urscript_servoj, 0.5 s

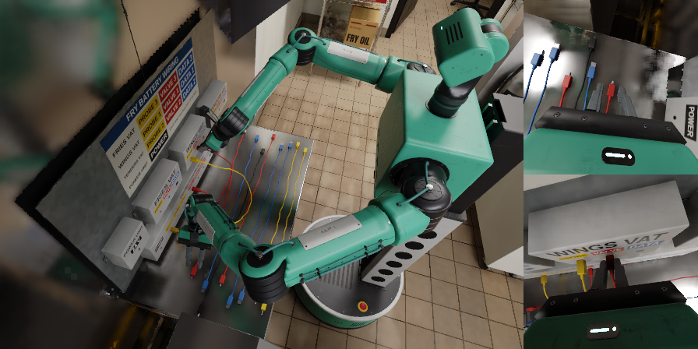R joints 96 7 -109 80 -120 65 -95, 735 44 209, 60 0 -80, 0 -100 0, 14. L joints 82 40 -111 81 63 -92 142, 630 413 60, -5 61 -79, 100 7 0, 28. Torso joints 641. Base. Camera 365 726 1043, 12 -60 -79, -96 -27 5
servoj([1.6672, 0.1299, -1.9067, 1.3943, -2.0971, 1.1258, -1.6545]) # right
rq_move(223) # right
servoj([1.4240, 0.7032, -1.9417, 1.4173, 1.0942, -1.6021, 2.4849]) # left
rq_move(191) # left
set_torso([0.641])
set_base([0.000, 0.000, 0.0000])

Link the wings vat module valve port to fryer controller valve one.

servoj([1.6733, 0.1376, -1.9105, 1.4271, -2.1255, 1.1341, -1.6181]) # right
rq_move(255) # right
servoj([1.4258, 0.7065, -1.9419, 1.4248, 1.0930, -1.6040, 2.4890]) # left
set_base([0.001, 0.000, 0.0001])
